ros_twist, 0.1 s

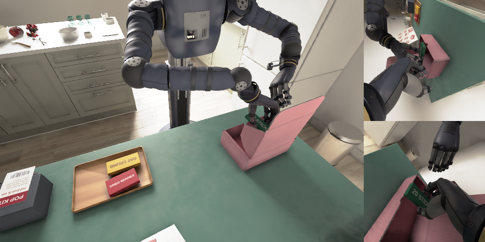R 561 69 964, 33 5 -94, -5 100 4, 38, tips 14 21 124, 21 74 125, 4 74 125, -13 69 122, -27 71 110. L 521 212 987, 70 6 -71, -9 100 0, 33, tips 15 -23 125, 21 -71 125, 4 -71 125, -12 -72 121, -28 -73 109. Base. Camera 877 -373 1419, -67 26 -70, 37 93 0

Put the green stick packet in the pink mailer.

right_twist: {linear: {x: 0.043, y: 0.027, z: -0.142}, angular: {x: 0.00, y: 0.00, z: 0.00}}
right_gripper: {position: 0.022}
right_thumb: {thumb_x: 0.000, thumb_y: 0.000, thumb_z: 0.000}
right_index: {index_x: 0.000, index_y: 0.000, index_z: 0.000}
right_middle: {middle_x: 0.000, middle_y: 0.000, middle_z: 0.000}
right_ring: {ring_x: 0.000, ring_y: 0.000, ring_z: 0.000}
right_little: {little_x: 0.000, little_y: 0.000, little_z: 0.000}
left_twist: {linear: {x: 0.000, y: 0.000, z: 0.000}, angular: {x: 0.00, y: 0.00, z: 0.00}}
left_gripper: {position: 0.033}
left_thumb: {thumb_x: 0.000, thumb_y: 0.000, thumb_z: 0.000}
left_index: {index_x: 0.000, index_y: 0.000, index_z: 0.000}
left_middle: {middle_x: 0.000, middle_y: 0.000, middle_z: 0.000}
left_ring: {ring_x: 0.000, ring_y: 0.000, ring_z: 0.000}
left_little: {little_x: 0.000, little_y: 0.000, little_z: 0.000}
cmd_vel: {linear: {x: 0.000, y: 0.000}, angular: {z: 0.00}}
